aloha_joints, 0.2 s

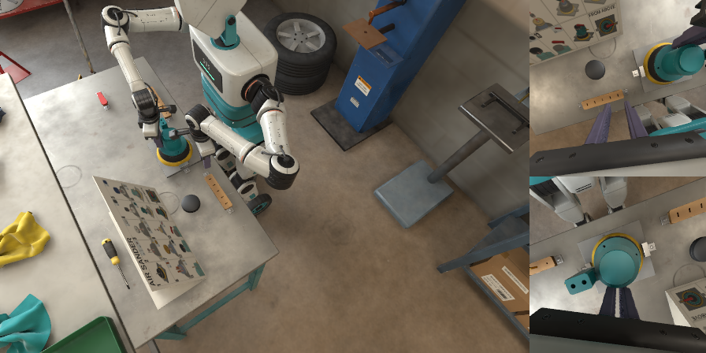R joints 105 8 -108 97 -77 73 112, 398 19 90, 0 0 -100, 47 88 0, 8. L joints 116 63 -102 138 -74 89 64, 300 228 167, 0 0 -100, -15 -99 0, 31. Torso joints 396. Base. Camera 526 801 1203, -32 -34 -88, -83 56 8
[2.029, 1.105, -1.789, 2.402, -1.292, 1.552, 1.117, 0.24, 1.829, 0.140, -1.886, 1.692, -1.342, 1.274, 1.963, 0.06, 0.396, 0.000, 0.000, 0.000]

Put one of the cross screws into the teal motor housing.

[2.029, 1.105, -1.788, 2.402, -1.292, 1.553, 1.117, 0.24, 1.828, 0.147, -1.890, 1.702, -1.344, 1.272, 1.966, 0.00, 0.395, 0.000, 0.000, 0.000]
